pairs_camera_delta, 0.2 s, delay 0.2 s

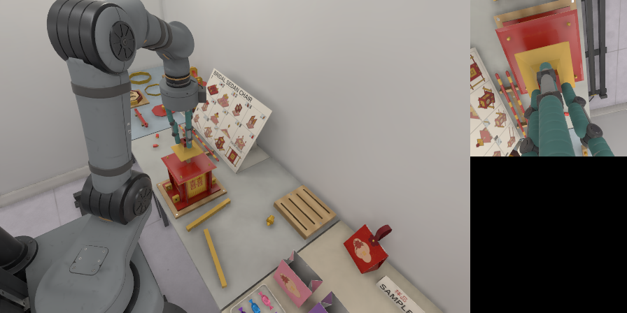R -159 -54 762, -6 71 70, -42 62 -66, 33. Base. Camera 1505, 5 -72 -70

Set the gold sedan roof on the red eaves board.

position x=+0 y=+14 z=+14 grip=-5 | base forward=+0 left=+0 turn_left=+0.0
